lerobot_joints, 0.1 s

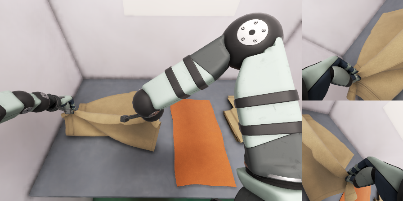R joints 129 13 52 123 67 13 32, 467 -117 1021, 0 0 -100, 95 -31 0, 0, tips 12 32 104, 18 42 106, 4 43 105, -10 39 103. L joints 115 25 29 80 15 -5 -44, 643 206 966, 0 0 -100, -95 32 0, 0, tips 14 -31 105, 18 -43 106, 4 -41 104, -11 -38 102. Torso joints 794. Base. Head -17 49. Camera 132 -22 1524, 63 -19 -75, -29 -96 0
{"right_j1.pos": 129.4, "right_j2.pos": 12.8, "right_j3.pos": 52.0, "right_j4.pos": 123.3, "right_j5.pos": 66.8, "right_j6.pos": 13.1, "right_j7.pos": 31.8, "right_grip.pos": 0, "right_thumb_x.pos": 11.9, "right_thumb_y.pos": 31.6, "right_thumb_z.pos": 104.1, "right_index_x.pos": 17.9, "right_index_y.pos": 42.1, "right_index_z.pos": 105.5, "right_middle_x.pos": 3.6, "right_middle_y.pos": 42.6, "right_middle_z.pos": 105.4, "right_ring_x.pos": -10.4, "right_ring_y.pos": 38.8, "right_ring_z.pos": 102.6, "left_j1.pos": 115.5, "left_j2.pos": 25.1, "left_j3.pos": 29.4, "left_j4.pos": 79.6, "left_j5.pos": 14.9, "left_j6.pos": -5.5, "left_j7.pos": -44.4, "left_grip.pos": 0, "left_thumb_x.pos": 13.7, "left_thumb_y.pos": -31.3, "left_thumb_z.pos": 104.5, "left_index_x.pos": 18.1, "left_index_y.pos": -42.8, "left_index_z.pos": 105.7, "left_middle_x.pos": 3.5, "left_middle_y.pos": -40.9, "left_middle_z.pos": 104.4, "left_ring_x.pos": -10.5, "left_ring_y.pos": -38.0, "left_ring_z.pos": 101.9, "t1.pos": 793.6, "forward.pos": 0.0, "left.pos": 0.0, "turn_left.pos": 0.0, "pan.pos": -17.2, "tilt.pos": 48.7}

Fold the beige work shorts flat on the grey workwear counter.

{"right_j1.pos": 129.6, "right_j2.pos": 12.8, "right_j3.pos": 52.1, "right_j4.pos": 123.7, "right_j5.pos": 67.0, "right_j6.pos": 13.1, "right_j7.pos": 32.2, "right_grip.pos": 0, "right_thumb_x.pos": 18.7, "right_thumb_y.pos": 71.6, "right_thumb_z.pos": 78.2, "right_index_x.pos": 14.8, "right_index_y.pos": 16.5, "right_index_z.pos": 90.3, "right_middle_x.pos": 4.7, "right_middle_y.pos": 30.0, "right_middle_z.pos": 98.3, "right_ring_x.pos": -10.4, "right_ring_y.pos": 38.7, "right_ring_z.pos": 102.6, "left_j1.pos": 115.8, "left_j2.pos": 25.2, "left_j3.pos": 29.4, "left_j4.pos": 80.1, "left_j5.pos": 14.9, "left_j6.pos": -5.2, "left_j7.pos": -44.4, "left_grip.pos": 0, "left_thumb_x.pos": 19.4, "left_thumb_y.pos": -71.3, "left_thumb_z.pos": 78.1, "left_index_x.pos": 14.6, "left_index_y.pos": -16.6, "left_index_z.pos": 90.6, "left_middle_x.pos": 4.4, "left_middle_y.pos": -30.3, "left_middle_z.pos": 97.8, "left_ring_x.pos": -10.5, "left_ring_y.pos": -38.7, "left_ring_z.pos": 102.2, "t1.pos": 793.6, "forward.pos": -0.1, "left.pos": -0.1, "turn_left.pos": 0.0, "pan.pos": -17.2, "tilt.pos": 48.8}
